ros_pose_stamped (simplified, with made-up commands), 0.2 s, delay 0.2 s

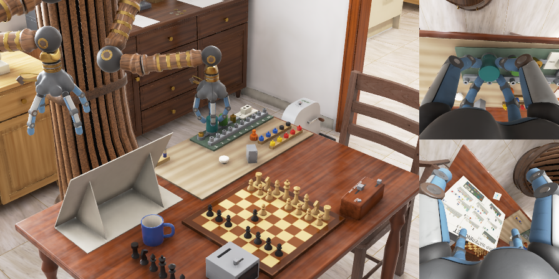R 450 -498 1089, 0 0 -100, 0 100 0, 195, tips 0 -110 179, 109 0 179, 0 109 179, -109 0 179. L 488 196 840, 0 0 -100, -74 67 0, 45, tips 0 32 180, 33 -4 179, -2 -33 179, -33 4 179. Base. Camera 2087 -1455 2042, -61 62 -49, 72 70 -1
right_pose: {position: {x: 0.4504, y: -0.4983, z: 1.0891}, orientation: {x: 0.000, y: -1.000, z: -0.001, w: 0.001}}
right_gripper: {position: 0.1954}
right_thumb: {thumb_x: 0.0000, thumb_y: -0.1096, thumb_z: 0.1789}
right_index: {index_x: 0.1094, index_y: 0.0000, index_z: 0.1790}
right_middle: {middle_x: 0.0000, middle_y: 0.1094, middle_z: 0.1790}
right_ring: {ring_x: -0.1094, ring_y: 0.0000, ring_z: 0.1790}
left_pose: {position: {x: 0.4883, y: 0.1963, z: 0.8404}, orientation: {x: -0.404, y: 0.915, z: 0.001, w: 0.001}}
left_gripper: {position: 0.0455}
left_thumb: {thumb_x: 0.0000, thumb_y: 0.0325, thumb_z: 0.1795}
left_index: {index_x: 0.0326, index_y: -0.0036, index_z: 0.1794}
left_middle: {middle_x: -0.0024, middle_y: -0.0326, middle_z: 0.1792}
left_ring: {ring_x: -0.0332, ring_y: 0.0036, ring_z: 0.1792}
base: {forward: 0.0000, left: 0.0000, turn_left: 0.000}

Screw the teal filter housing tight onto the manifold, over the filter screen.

right_pose: {position: {x: 0.4503, y: -0.4983, z: 1.0892}, orientation: {x: 0.000, y: -1.000, z: 0.000, w: 0.001}}
left_pose: {position: {x: 0.5011, y: 0.2046, z: 0.8731}, orientation: {x: -0.469, y: 0.883, z: 0.002, w: 0.002}}
left_gripper: {position: 0.0595}
left_thumb: {thumb_x: 0.0000, thumb_y: 0.0398, thumb_z: 0.1784}
left_index: {index_x: 0.0392, index_y: -0.0014, index_z: 0.1786}
left_middle: {middle_x: -0.0012, middle_y: -0.0399, middle_z: 0.1780}
left_ring: {ring_x: -0.0395, ring_y: 0.0009, ring_z: 0.1785}
base: {forward: -0.0001, left: 0.0001, turn_left: 0.000}
